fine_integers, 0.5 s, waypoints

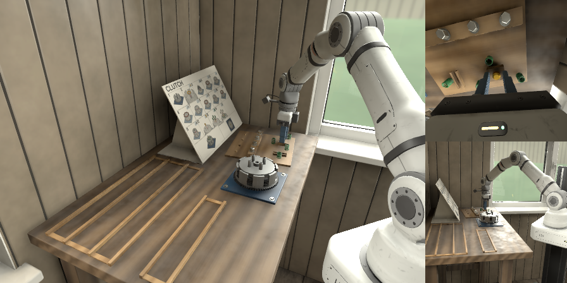R -74 -630 35, 0 0 -100, -71 -70 0, 29. Base. Camera 540 220 507, -31 -84 -44, -94 34 1
-7447,-62993,3451,28976,-12079,12,2854,0,0,0

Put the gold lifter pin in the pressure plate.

-7461,-63024,3471,28947,-12144,-29,0,-7,-4,3
